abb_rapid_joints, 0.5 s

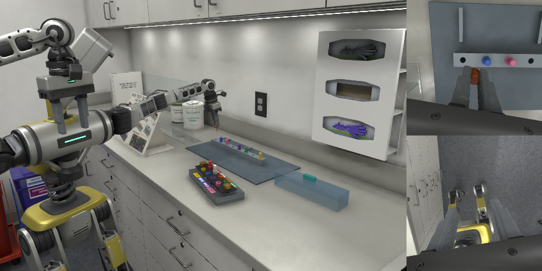R joints 151 27 -114 83 141 -105 51, 369 -135 406, 0 0 -100, 0 -100 0, 47. L joints 88 111 -75 44 82 -88 -6, 69 814 139, 10 18 -98, 88 -48 0, 11. Torso joints 445. Base. Camera 1080 -510 610, -61 73 -31, 77 63 -4
T_ROB_R: MoveAbsJ [151.3,27.0,-114.0,83.1,141.5,-105.2,51.4], vmax, fine, tool0;
T_ROB_R: g_MoveTo 46.5;
T_ROB_L: MoveAbsJ [88.1,111.3,-74.8,44.1,82.0,-88.3,-6.3], vmax, fine, tool0;
T_ROB_L: g_MoveTo 11.5;
Set_torso [445.1];
Set_base [0.0,0.0,0.0];

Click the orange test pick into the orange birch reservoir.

T_ROB_L: MoveAbsJ [88.2,113.2,-76.5,71.3,83.1,-90.5,18.9], vmax, fine, tool0;
T_ROB_L: g_MoveTo 0.5;
